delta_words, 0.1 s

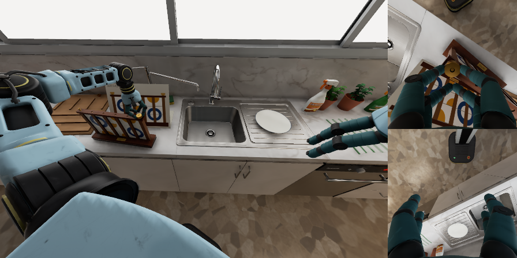R 306 227 118, 0 100 0, -85 0 52, 112, tips 19 -66 131, 19 66 131, -19 66 131, -19 -66 131. L -297 467 523, 0 100 0, -88 0 -47, 22, tips 19 19 131, 19 -19 132, -19 -5 127, -19 7 127. Base. Head 32 49. Camera 1630, 0 75 66, 100 0 0

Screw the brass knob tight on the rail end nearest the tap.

R right 0 tipaway 0i500500500m500500500 L right 6 away 2 cw 19 close 15t500485495i500521492m500507497r500492496 B500500500
